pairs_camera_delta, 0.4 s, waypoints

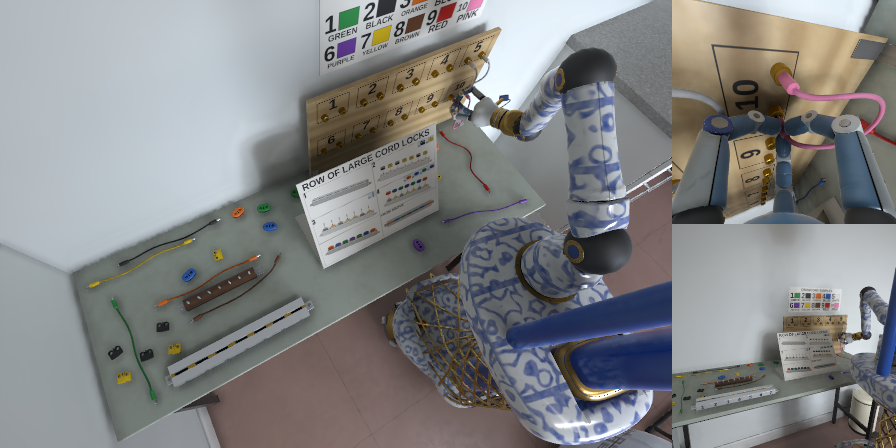R 391 -397 1159, -61 -50 62, -14 83 53, 7, tips 0 -12 132, 9 4 131, -11 6 131. Base. Camera 1016, 4 -41 -91

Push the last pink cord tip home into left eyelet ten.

position x=-4 y=-2 z=+3 rotation rx=-0.2 ry=+0.1 rz=-0.1 grip=-7 thumb thumb_x=+0 thumb_y=+14 thumb_z=-10 index index_x=-17 index_y=-8 index_z=-14 middle middle_x=+18 middle_y=-10 middle_z=-15
